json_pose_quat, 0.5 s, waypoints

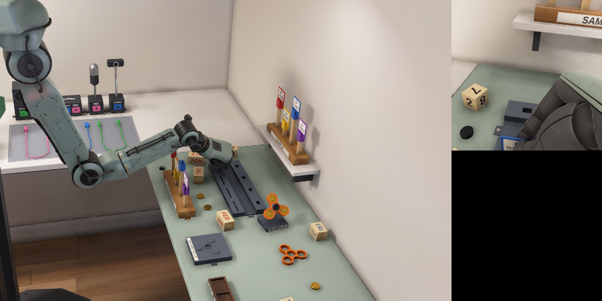R 660 259 832, 1 50 -87, 100 -2 1, 0, tips 19 46 149, 22 62 150, 8 52 87, -13 48 77. Base. Camera 388 -1562 1945, 14 85 -50, 99 -13 6
{"arm": {"position": [0.660, 0.259, 0.832], "rotation": [0.177, -0.689, -0.678, -0.185], "gripper": 0.000, "thumb": [0.019, 0.046, 0.149], "index": [0.022, 0.062, 0.150], "middle": [0.008, 0.052, 0.087], "ring": [-0.013, 0.048, 0.077]}, "base": [0.000, 0.000, 0.000]}

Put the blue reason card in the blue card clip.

{"arm": {"position": [0.660, 0.259, 0.856], "rotation": [0.180, -0.690, -0.676, -0.185], "thumb": [0.021, 0.061, 0.144], "index": [0.024, 0.051, 0.145], "middle": [0.008, 0.052, 0.080], "ring": [-0.013, 0.049, 0.072]}}
